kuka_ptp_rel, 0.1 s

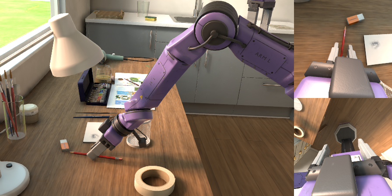R joints 141 18 82 92 98 120 -146, 359 4 398, 0 0 -100, 0 -100 0, 94. L joints 127 30 -6 93 44 21 -56, 591 505 18, 53 36 -77, 57 -82 0, 30. Torso joints 658. Camera -74 1011 548, 62 -69 -38, -72 -69 6

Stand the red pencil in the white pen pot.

; hold
